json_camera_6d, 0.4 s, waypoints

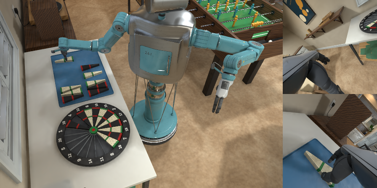R -592 -289 1726, -3 67 74, -35 -70 62, 22, tips 15 21 124, 15 73 126, 7 43 74. L 391 45 1154, -3 67 74, 32 -70 64, 96, tips 15 12 123, 21 -106 124, 4 -106 125. Base. Camera 1149, 3 -67 -74
{"right": {"position": [-0.592, -0.289, 1.726], "rotation": [-0.938, 0.241, -0.251, -0.347, -0.704, 0.620], "gripper": 0.022, "thumb": [0.015, 0.021, 0.124], "index": [0.015, 0.073, 0.126], "middle": [0.007, 0.043, 0.074]}, "left": {"position": [0.391, 0.045, 1.154], "rotation": [-0.946, -0.259, 0.196, 0.323, -0.698, 0.638], "gripper": 0.096, "thumb": [0.015, 0.012, 0.123], "index": [0.021, -0.106, 0.124], "middle": [0.004, -0.106, 0.125]}, "base": [0.000, 0.000, 0.000]}

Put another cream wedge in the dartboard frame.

{"right": {"position": [-0.593, -0.280, 1.735], "rotation": [-0.941, 0.234, -0.246, -0.338, -0.706, 0.623], "gripper": 0.022, "thumb": [0.016, 0.021, 0.124], "index": [0.015, 0.072, 0.126], "middle": [0.006, 0.043, 0.074]}, "left": {"position": [0.391, 0.045, 1.154], "rotation": [-0.946, -0.259, 0.196, 0.323, -0.699, 0.638], "gripper": 0.096, "thumb": [0.015, 0.012, 0.123], "index": [0.021, -0.106, 0.124], "middle": [0.004, -0.106, 0.125]}, "base": [0.000, 0.000, 0.000]}
